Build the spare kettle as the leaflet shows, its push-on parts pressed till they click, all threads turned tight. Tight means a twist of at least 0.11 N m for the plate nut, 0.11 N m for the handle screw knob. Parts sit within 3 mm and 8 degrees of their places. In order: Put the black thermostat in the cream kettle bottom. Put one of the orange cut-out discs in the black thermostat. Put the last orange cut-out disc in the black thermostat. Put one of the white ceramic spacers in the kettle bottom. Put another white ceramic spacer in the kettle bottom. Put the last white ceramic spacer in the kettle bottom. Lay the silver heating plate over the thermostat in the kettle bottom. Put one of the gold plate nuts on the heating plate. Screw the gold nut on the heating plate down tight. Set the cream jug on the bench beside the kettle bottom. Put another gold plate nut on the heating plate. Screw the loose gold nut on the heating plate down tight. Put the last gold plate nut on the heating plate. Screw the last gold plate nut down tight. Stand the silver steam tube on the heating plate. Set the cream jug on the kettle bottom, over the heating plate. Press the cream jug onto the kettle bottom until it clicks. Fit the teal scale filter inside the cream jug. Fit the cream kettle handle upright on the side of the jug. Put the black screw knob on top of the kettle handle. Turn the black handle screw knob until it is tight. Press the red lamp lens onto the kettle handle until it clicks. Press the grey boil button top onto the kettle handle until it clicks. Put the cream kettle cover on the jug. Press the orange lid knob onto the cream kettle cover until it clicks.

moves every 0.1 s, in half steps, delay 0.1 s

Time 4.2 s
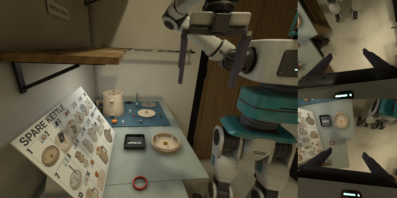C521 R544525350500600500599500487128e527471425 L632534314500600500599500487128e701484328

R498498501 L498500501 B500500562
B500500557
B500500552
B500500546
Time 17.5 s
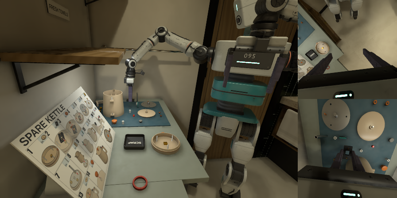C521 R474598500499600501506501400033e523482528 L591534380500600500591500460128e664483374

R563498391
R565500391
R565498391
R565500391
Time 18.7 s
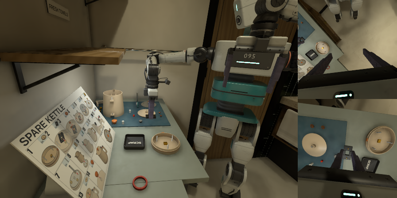C521 R510597437500600500508499400033e511523515 L591534380500600500591500460128e664484374

R549500405
R553500393500498500500e514570381
R553506391e514540383
R549516397498498500500e515520397
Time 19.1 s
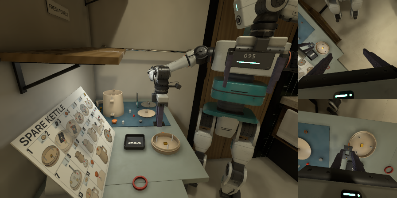C521 R520597416500600501509501400033e514545492 L591534380500600500591500460128e664484374

R536538424e515510431
R522558453e514514465
R511556477
R504542494498498500500
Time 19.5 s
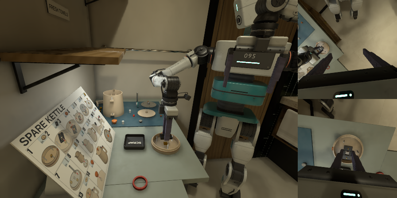C521 R527606402500600501510501400033e517549475 L591534380500600500591500460128e664483374

R500520500
hold
R500500500
hold
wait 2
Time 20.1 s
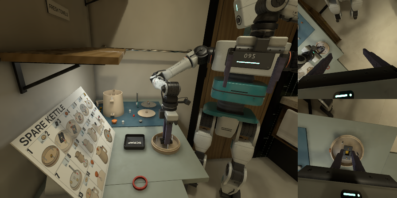C521 R527610401500600500510500401033e518551476 L591534380500600500591500460128e664484374

hold
R498504502500500502500
R496508502
R498512502500500502500
R498516500
R500516500
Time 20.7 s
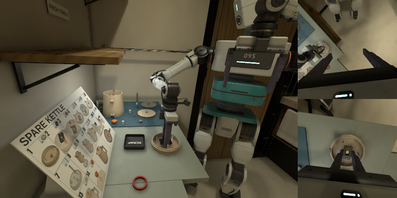C521 R527612402499600500510500401033e519551476 L591534380500600500591500460128e664484374

R500514500
R500508500
hold
hold
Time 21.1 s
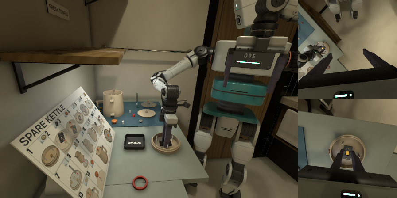C521 R527614402499600500510500401033e519552476 L591534380500600500591500460128e664483374

R500500500500500500500
hold
hold
hold
R500500500500500500511
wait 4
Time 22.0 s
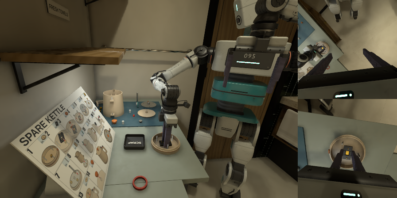C521 R527614402499600500510500401044e519552476 L591534380500600500591500460128e664484374

hold
R500498500
R500488500
R500474504500502502483
R501456514
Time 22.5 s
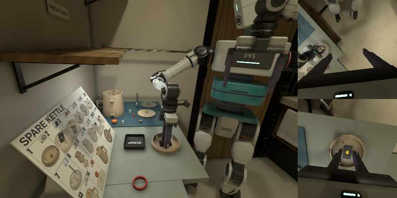C521 R527612402499600500510500401044e519551476 L591534380500600500591500460128e664484374

R500452532500502500500
R497466562500502498500
R496486590500504498500
R497494610
